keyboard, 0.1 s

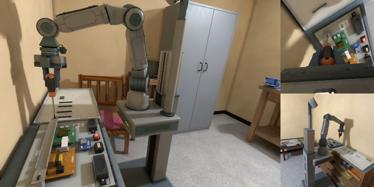R -364 192 642, 0 100 -4, 100 -1 -4, 31. Base. Camera 417, 3 30 95, 100 -9 0

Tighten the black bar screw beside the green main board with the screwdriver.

> s1 e12 x9
